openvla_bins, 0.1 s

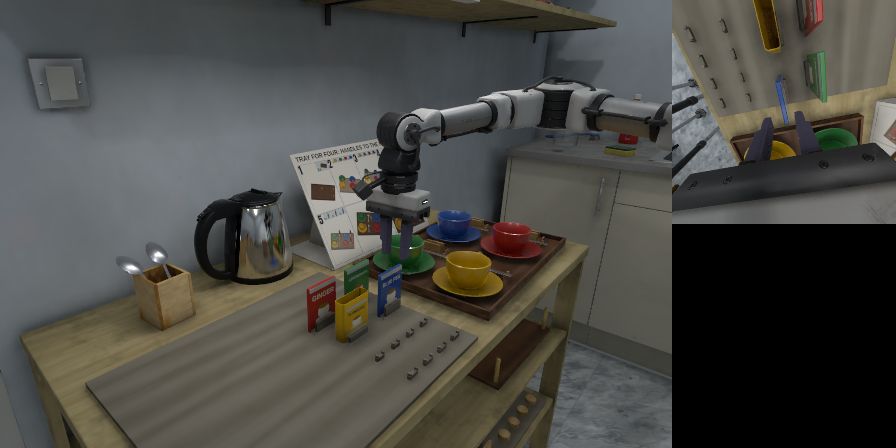R 114 50 827, 1 94 34, -75 -22 62, 30. Base. Camera 461, -1 -94 -34

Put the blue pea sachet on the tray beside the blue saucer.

126 134 129 128 129 129 70 128 128 128
